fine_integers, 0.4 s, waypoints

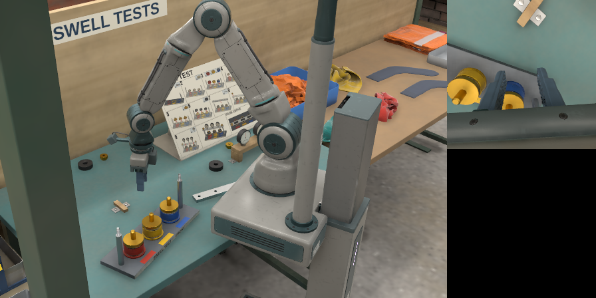R 432 173 960, 3 2 -100, 41 -91 0, 40. Base. Camera -439 1325 1967, 39 -76 -53, -88 -47 2
43208,17285,96023,-30614,-6650,-522,4001,0,0,0

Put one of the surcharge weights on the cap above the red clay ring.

57780,18126,94334,-30875,-4869,-1514,5101,-4,1,1
